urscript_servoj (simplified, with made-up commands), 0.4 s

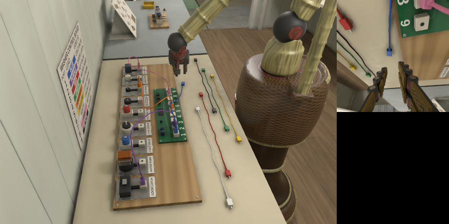R joints -13 -22 96 62 -41 60 125, 486 -56 96, 1 -58 -81, 100 7 -4, 27. Torso joints 274. Base. Camera 349 1179 807, 13 -78 -62, -99 -15 -1
servoj([-0.2277, -0.3769, 1.6786, 1.0747, -0.7225, 1.0418, 2.1782])
rq_move(203)
set_torso([0.274])
set_base([0.000, 0.000, 0.0000])

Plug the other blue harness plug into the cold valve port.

servoj([-0.2118, -0.3164, 1.6830, 1.0466, -0.7228, 1.0099, 2.2747])
set_base([0.000, 0.000, -0.0001])
